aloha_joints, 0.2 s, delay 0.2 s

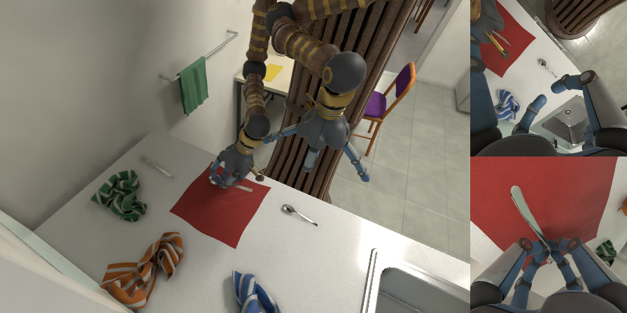R joints -78 -9 43 107 -18 -91 88, 539 -111 948, 36 -24 -90, 51 -76 41, 6, tips 0 -6 177, 9 5 176, 0 19 173, -17 0 173. L joints -85 65 105 136 -62 -98 -45, 439 151 1169, 0 0 -100, -99 -14 0, 20, tips 0 20 163, 146 0 157, 0 -19 163, -146 0 157. Torso joints 636. Camera 936 250 1701, -53 -40 -75, -61 79 0
[-1.477, 1.129, 1.835, 2.372, -1.081, -1.714, -0.779, 0.10, 0.000, 0.020, 0.163, 0.146, 0.000, 0.157, 0.000, -0.019, 0.163, -0.146, 0.000, 0.157, -1.353, -0.154, 0.743, 1.873, -0.318, -1.591, 1.536, 0.03, 0.000, -0.006, 0.177, 0.009, 0.005, 0.176, 0.000, 0.019, 0.173, -0.017, 0.000, 0.173, 0.636]

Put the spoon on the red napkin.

[-1.476, 1.129, 1.835, 2.372, -1.081, -1.714, -0.779, 0.10, 0.000, 0.020, 0.163, 0.146, 0.000, 0.157, 0.000, -0.020, 0.163, -0.146, 0.000, 0.158, -1.353, -0.155, 0.743, 1.875, -0.315, -1.591, 1.534, 0.04, 0.000, -0.010, 0.177, 0.009, 0.001, 0.174, 0.000, 0.023, 0.175, -0.022, 0.000, 0.175, 0.636]
